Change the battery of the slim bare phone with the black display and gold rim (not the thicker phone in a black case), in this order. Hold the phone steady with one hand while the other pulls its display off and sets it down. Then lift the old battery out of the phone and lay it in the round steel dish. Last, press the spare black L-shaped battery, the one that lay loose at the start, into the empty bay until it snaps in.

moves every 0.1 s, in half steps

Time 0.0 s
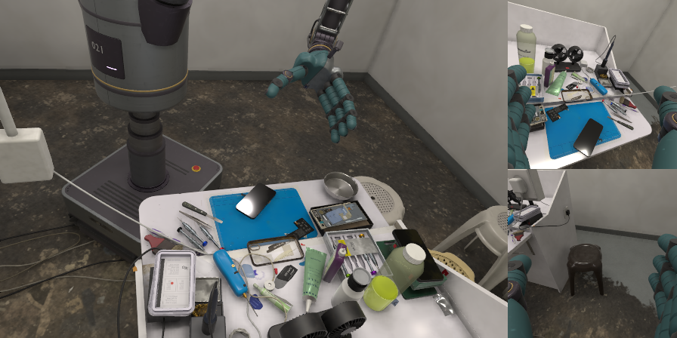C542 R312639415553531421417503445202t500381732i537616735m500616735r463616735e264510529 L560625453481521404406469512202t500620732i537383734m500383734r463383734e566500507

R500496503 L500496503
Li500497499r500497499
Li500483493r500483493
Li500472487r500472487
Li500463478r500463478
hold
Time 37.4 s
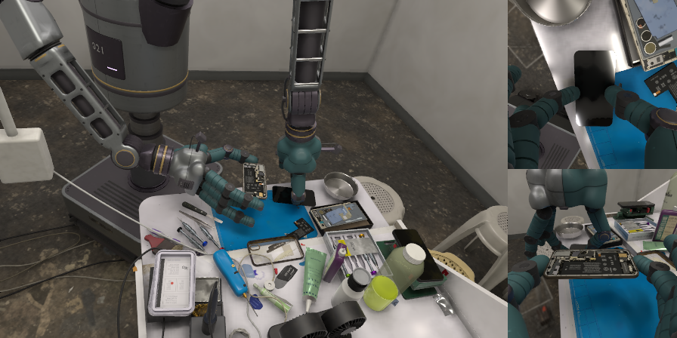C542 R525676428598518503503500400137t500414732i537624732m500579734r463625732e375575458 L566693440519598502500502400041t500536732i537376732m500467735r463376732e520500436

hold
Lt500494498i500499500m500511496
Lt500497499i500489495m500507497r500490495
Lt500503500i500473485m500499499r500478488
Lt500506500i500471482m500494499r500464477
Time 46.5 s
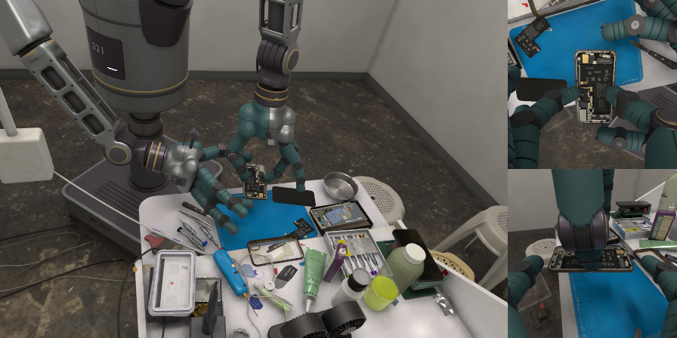C542 R519674428598519501501497400164t500403732i537664707m500595735r463664707e370573457 L530668428503599488400503496041t500536732i537376732m500467735r463375732e503473443

R439478500491500503500 L497498503500502500500
R445480500490498504500 L497506506500514500500
R452484496489498505500 L498516507499530501500e502526479
R461486488481498509500 L497522508499538501500e501534472
R471488484477498514500 L497526508499538499500e499538470
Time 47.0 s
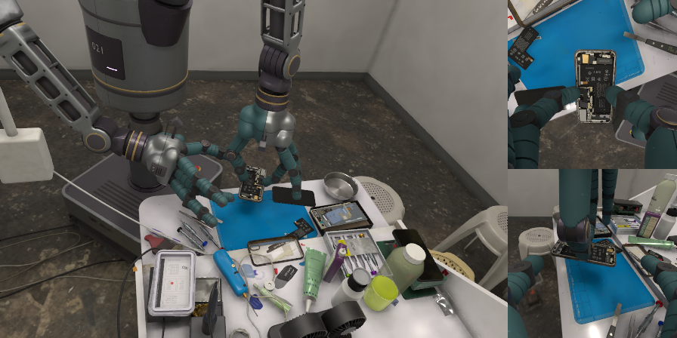C542 R506671426597525497501485401164t500403731i537664707m500595735r463664706e356565456 L529672428500599487401502517041t500536732i537376732m500467735r463375732e504477440

R481488477474498516500e494458494 L494530508499538499500e495542466
R485494476473498518500e499462496 L496534510500538500500e492548463
R489494471476500518500e502468496 L496536510500538500500e494552462
R489496469480500516500 L494540508500536500500
R488500464486500514500 L496538510500534497500
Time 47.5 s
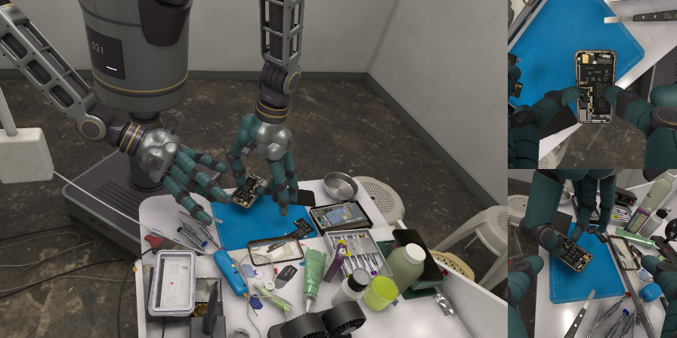C542 R502671417592537491505465407164t500403731i537664707m500595735r463664706e353557456 L528683430495599488413502550041t500536732i537376732m500467735r463375732e503488432

R488504462493502513500 L496538507500528497500
R490506460497502511500 L496532504499520499500
R490508460498502510500 L498528504500512500500
R490508460500502508500 L500520506
R488508459500502511500 L500516503
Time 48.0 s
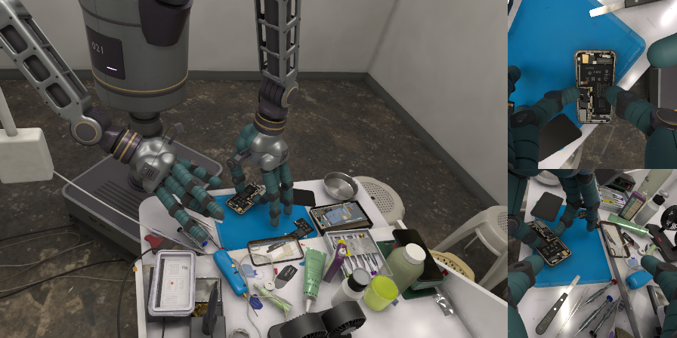C542 R499674406589545489507464407164t500403731i537664707m500595735r463664706e359551454 L528692431494599489421502561041t500536732i537376732m500467735r463376732e501499425

R490508457500502511500 L498510504
R490508457500502511500 L500506503
R490508457498504510500 L500502503
R490506460498504510500 L500502503
R494504476
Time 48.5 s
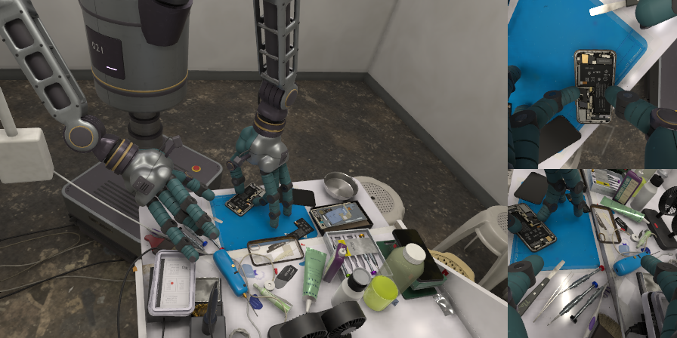C542 R497677395584552489509465407164t500403731i537664707m500595735r463664706e370546454 L528693431494599489421502561041t500536732i537376732m500467735r463376732e501501425

hold
hold
hold
Rt500502500m500497500 Li500499500
Rt500504500m500495500 L500500503t500495498i500490495m500510496r500490495
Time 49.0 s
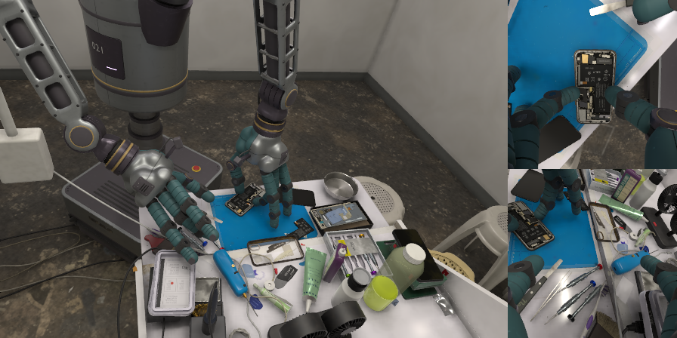C542 R497678395584553488509464407162t500404731i537664707m500594735r463664706e370546454 L528693431494599489421502561041t500536732i537375732m500467735r463375732e501501425

Rt500504500m500495500 Lt500501499i500474486m500501498r500478488
Rt500504500m500495500 L500496503t500505500i500471483m500495499r500472483
L497486503501496499500t500506501i500479486m500494500r500475484
Rt500503500 L493476501501492499500t500506501i500486488m500494501r500480485
Rt500500501m500496501r500500501 L486474497504484499500t500503501i500494494m500497501r500488490
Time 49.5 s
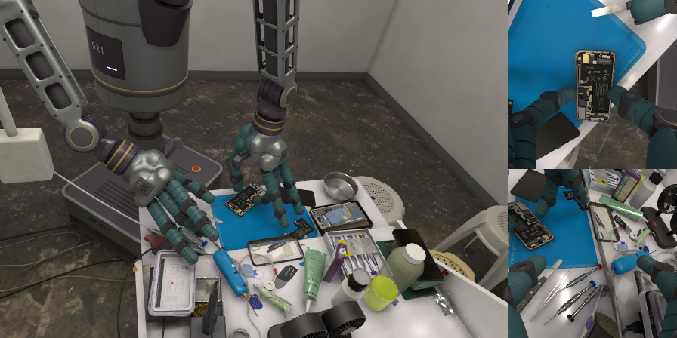C542 R497678394584553488509464407152t500408731i537664707m500588734r463664706e370546454 L527690430495599490418502558052t500541732i537347716m500461734r463339710e501498425

Rt500506501i500494505m500487501r500495504 L482478492509476497500t500501500i500494495m500499500
Rt500500501i500501500m500499500r500500501 L478486491511470497500e501476513
Rt500501500m500504500r500501499 L476488490511468497500r500495496e512478516
Rm500507499 L479488492509470497500i500494494e519484517
R500496503 L483486491507474499500i500494494r500497497e505488509
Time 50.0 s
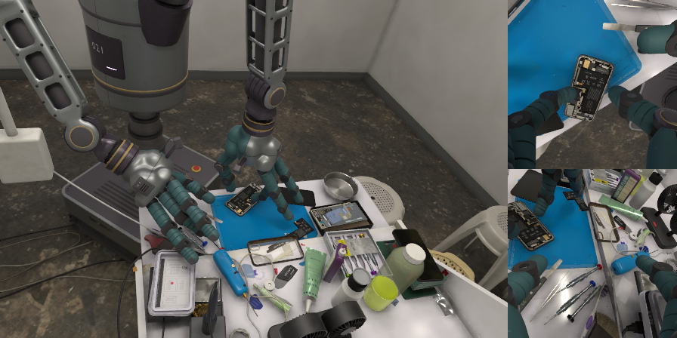C542 R497677394584553488509464407149t500409732i537664707m500587735r463664707e370546454 L522687428499600498406500533052t500542732i537345715m500461734r463336706e501491429

L483492497507466499500i500490491e483500494
L490496498504438499500i500488489e454512475
L496496504501412499500i500489490e440518466
L500496503499402499500i500494494
L500496503499402499500i500495495
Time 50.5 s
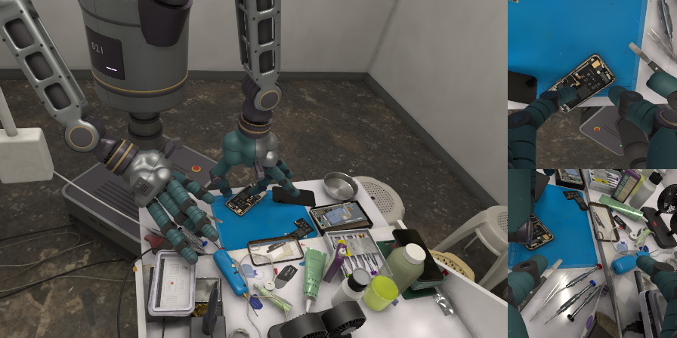C542 R497678394584553488509464407149t500409732i537664706m500587734r463664707e370546454 L520687427500600501406500467052t500542732i537339710m500461734r463336707e492492425

L500498503499404499500
L500498503499404499500i500496496e492512491
R510500504500498500500 L499496501499404499500
R527502508500496500500 L499496501499404499500
R541504511500494500500e555512503 L499496501500404500500i500496496e490506493
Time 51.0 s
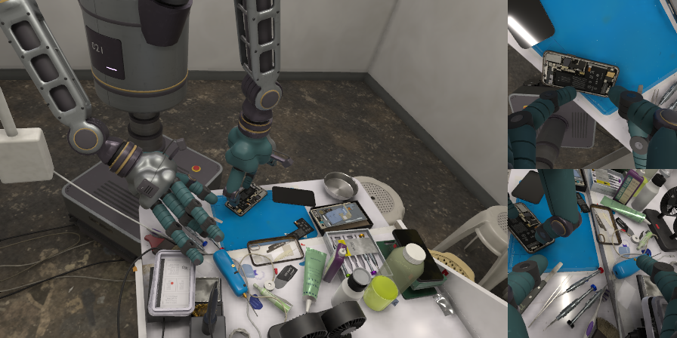C542 R499678395584553489510465407150t500409732i537664706m500587734r463664707e373547454 L520687427500600500458500409052t500542732i537341711m500461734r463336707e491492425

R545506512499496501500e558512503 L501498504501404499500i500496496
R544506511499496501500e551516504 L500498503500404497500i500496496
R542504510499496501500 L499496501500404497500i500496496
R541502508500496500500 L499494501500404497500i500496496
R541504511499496499500 L500496503500404497500i500496496
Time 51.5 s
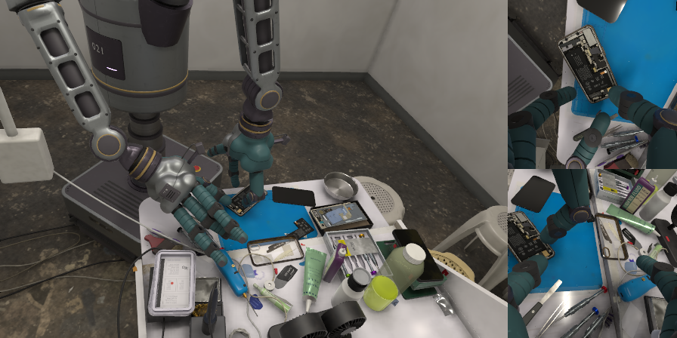C542 R512681397584553494516465408150t500409732i537664706m500587734r463664707e385549455 L520687427499600501553501415052t500542732i537344714m500461734r463336707e489492424

R539506512499496499500 L498498504501408499500i500496496
R527502508 L498498504500440500500i500491492
R510498504499500501500 L500496503500478500500
Li500491492
Li500494494
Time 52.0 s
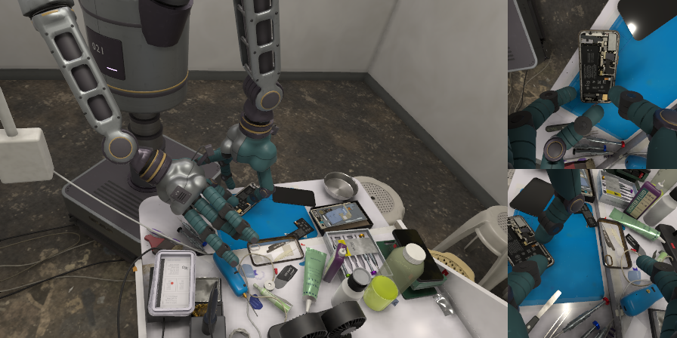C542 R516682398584554495517464408150t500409732i537664706m500587734r463664707e390552456 L521687427499600501579501439052t500542732i537340710m500461734r463336707e489493424

Li500494495
R500496503
R504500502 L499502501t500496500i500496496m500504500
R513512499 L500514503t500496499i500498498m500505499r500501501
R518520499 L500522503t500499500i500498498m500501500r500499500
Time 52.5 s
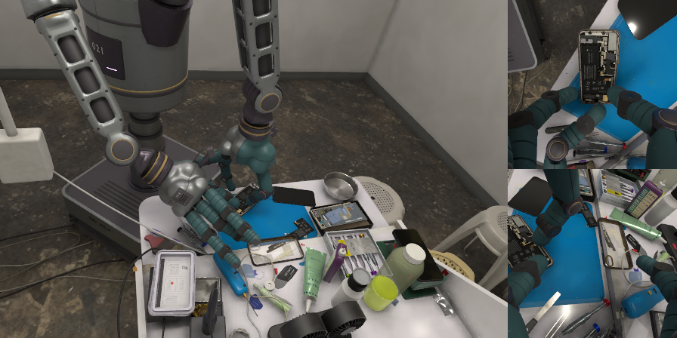C542 R518684398584554495518465408150t500409732i537664706m500587734r463664707e392553456 L521689427499600501579502439046t500539732i537340710m500464734r463336707e489494423

R516522499 L501524504t500498500m500502500
R511516500 L500518503t500492498i500499499m500511497r500505504
R504512502 L498512504t500499500i500496496m500501500r500501501
R501514501 L497508503t500493499i500499499m500509498r500502502
R501518501 Lt500503501i500494494m500495502r500494494
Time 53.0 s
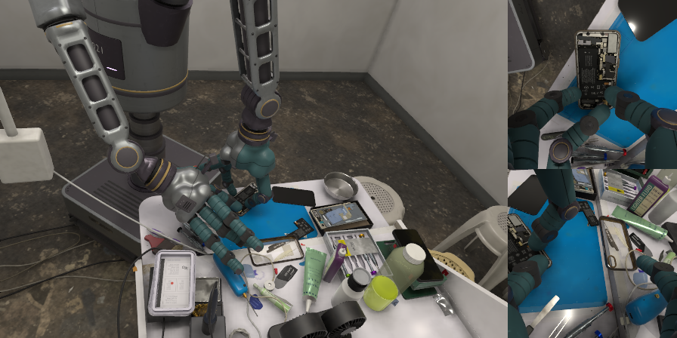C542 R520687397585553497518467407148t500411732i537664706m500587734r463664707e396558457 L521693427500600500579500439035t500534731i537341712m500471733r463339710e490498422

R501520501 L494508506t500503502r500496496
L491510508t500504502i500494494r500497497
L491510508501500501500t500505502i500494494
Rt500497500
Rt500496500 L494512508t500505502
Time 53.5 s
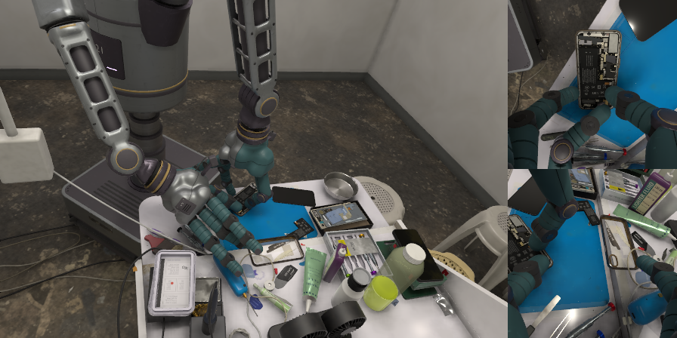C542 R520688397584554498518469407147t500412732i537664706m500587734r463664707e398560458 L521693427501600500579499439042t500536731i537341712m500466734r463336706e490499421

hold
Rt500495500
Lt500498501i500494495m500505500
Rt500495499 Lt500497501
Rt500494499
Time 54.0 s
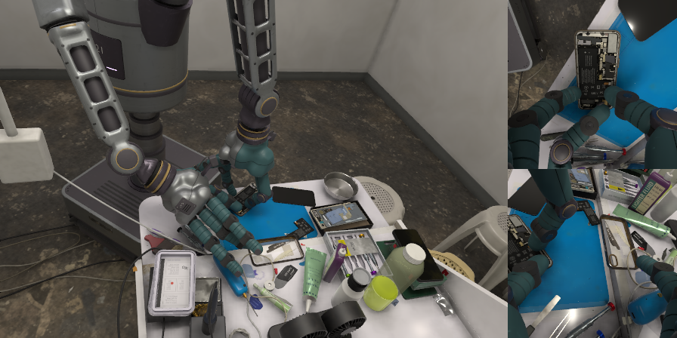C542 R520687397584554498518469406148t500411732i537664706m500587734r463664707e398559458 L521693427501600499579499439037t500534731i537338709m500469734r463336706e489499421

Lt500497501i500497497m500505500
Rt500494500 Lt500497501m500501500
Lm500500499
Lt500496500m500500499
Lt500496500
Lt500496500
Rt500494500 L490512510t500496500
Lm500501500
Lt500496500
hold
Lt500499499m500503499r500501501
Lt500496499i500500499m500507498r500506505
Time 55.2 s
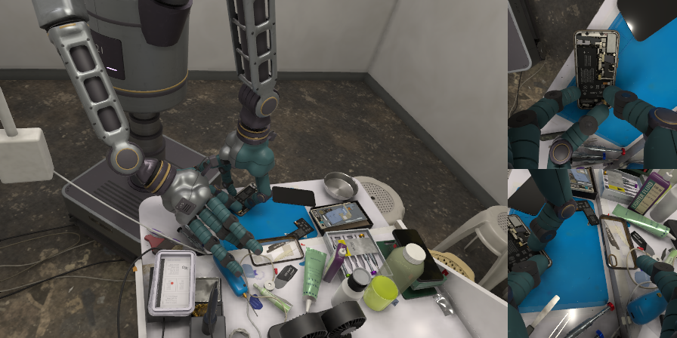C542 R520687397584554498518469407149t500410732i537664706m500587734r463664707e398559458 L521692427501600499579498439036t500533731i537340710m500468734r463336707e489499421

Rt500493500 Lt500495499i500506505m500509498r500510508
Lt500494499i500510508m500508498r500510508
Li500509507r500510508
Li500507505r500510507
Li500504503r500511507
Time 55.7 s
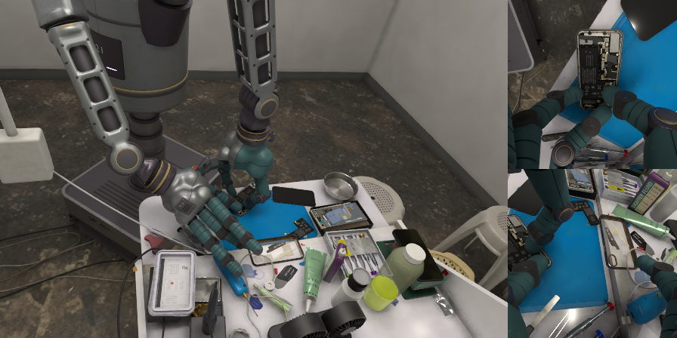C542 R520687397584554498518469406149t500410732i537664706m500587734r463664707e398559458 L520693427500600500579500439031t500532731i537356723m500472734r463352719e490499421

Li500503502r500511507
Lt500490497i500497498m500514495r500511507
Rt500493499 Lt500480492i500495496m500529488r500509505
Lt500470488i500496497m500542480r500508504
Li500499499r500508504
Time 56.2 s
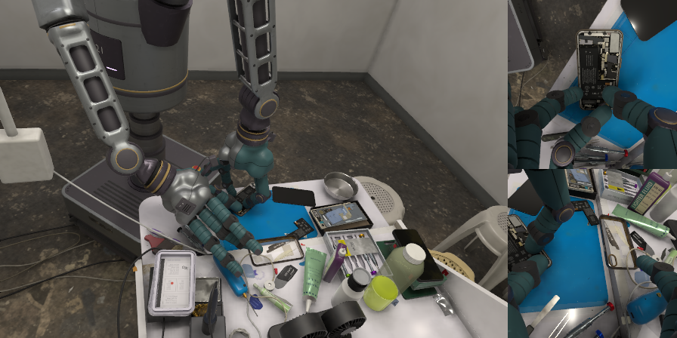C542 R520687397584554498518469407149t500410732i537664706m500587734r463664707e398559458 L520693427500600500579500439031t500531731i537358724m500472734r463367728e490499421

L496504507500500500500i500499499r500507504
L494502508499500499500i500499499r500506503
L494500508497500497500r500505502
L494498508497500494500
L494496508496500493500t500469487r500502501
